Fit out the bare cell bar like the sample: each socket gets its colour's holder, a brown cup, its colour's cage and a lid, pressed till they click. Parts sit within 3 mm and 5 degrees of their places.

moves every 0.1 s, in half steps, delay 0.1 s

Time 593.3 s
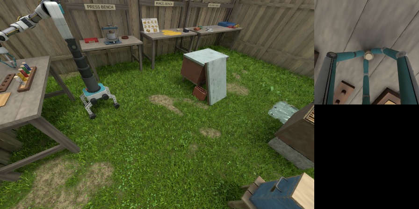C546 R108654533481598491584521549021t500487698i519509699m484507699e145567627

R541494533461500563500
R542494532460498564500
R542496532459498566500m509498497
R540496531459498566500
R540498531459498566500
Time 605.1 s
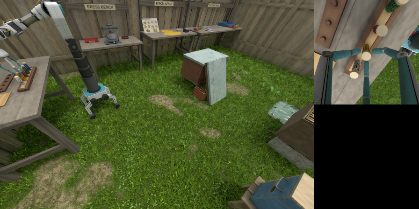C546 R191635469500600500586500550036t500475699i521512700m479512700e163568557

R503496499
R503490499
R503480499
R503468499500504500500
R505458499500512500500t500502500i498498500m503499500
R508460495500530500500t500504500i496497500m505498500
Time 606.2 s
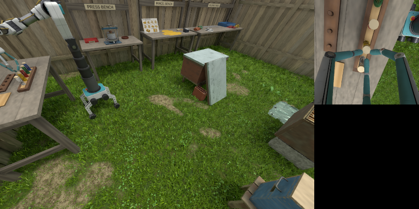C546 R192628467500600500598500522019t500483699i513508700m487507700e164567554

Rt500504500i496497500m505498500
R503496499t500504500i496497500m505497500
Rt500504500i495498500m505497500
Rt500504500i495498500m505497500
R503498499t500504500i495497500m505497500
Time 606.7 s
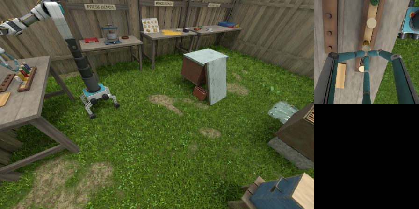C546 R192628467500600500598500519003t500490699i506504700m495503700e165567554

Rt500504500i496497500
R502500501t500504500
R497504505t500505500
R493512512t500505500
R491520511t500504498i491495496m508496496
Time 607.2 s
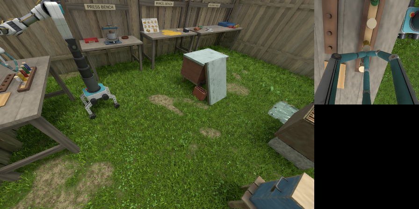C546 R192628468500600500598500519000t500494700i506503701m495503701e164568555

R495528509t500505497
R497532505t500505498
R500534504m508496497
R500532504i492496497
R500536504502502501500
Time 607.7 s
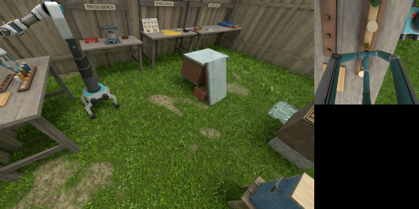C546 R191632469500600499598500520000t500494700i505502699m496502700e164570557

R500538504t500510497i486493495m514493495
Rt500515494i480489491m520489491
hold
hold
hold
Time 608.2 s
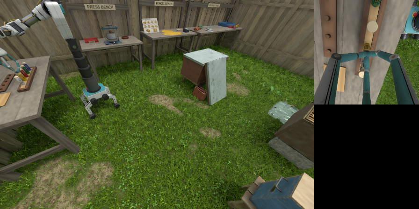C546 R191632469499600498598501519000t500495699i504502699m496502699e164570557

R501526505
R501514505
R501488505
R502456504t500513495i481490492m519490492
R502418504t500502498i493496496m507496496e478442494
R504386500t500480501i515509500m485509500e469410489
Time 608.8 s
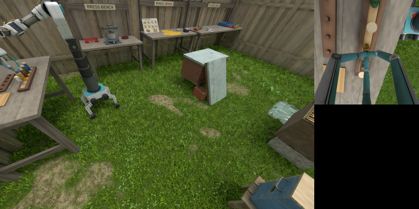C546 R190630469500600500598500519000t500495699i504502699m496502699e163568556

R503392502t500466501i530518500m470518500e469402489
R503418502t500469501i530518501m470518501e475412492
R503450502e484440495
hold
hold
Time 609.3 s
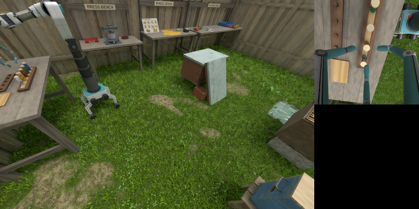C546 R190614470499600500598501519069t500459699i535520699m465520699e158553555

hold
hold
hold
hold
hold
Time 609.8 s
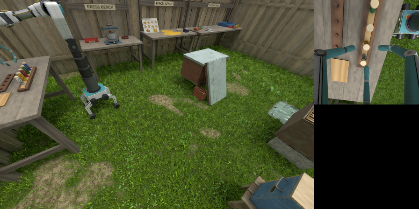C546 R190613470500600500598500519070t500459699i536521699m464521699e158552555

hold
hold
hold
hold
hold
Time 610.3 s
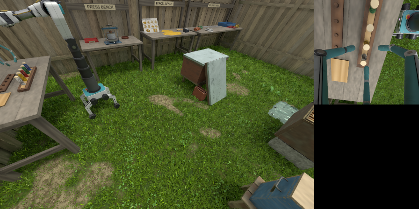C546 R190613470500600500598500519070t500459699i536521699m464521699e158552555

done
